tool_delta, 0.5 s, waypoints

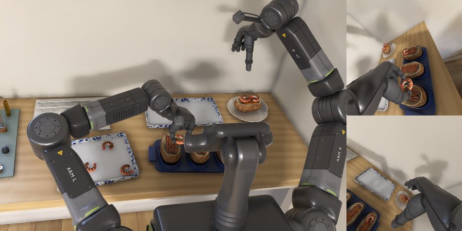R 273 505 929, 0 100 0, -20 0 98, 96, tips 15 -12 123, 21 106 124, 4 106 125, -13 107 122, -28 104 102. L 108 761 813, 0 100 -1, -84 0 -54, 20, tips 15 -22 124, 16 -70 125, 6 -45 62, -10 -43 56, -22 -42 51. Base. Camera 1732, 7 63 77, 99 -11 0

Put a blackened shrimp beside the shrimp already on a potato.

R499500500 L559389504500499552484t500492499i501507499m500501501r500501500l501500500 B500500500
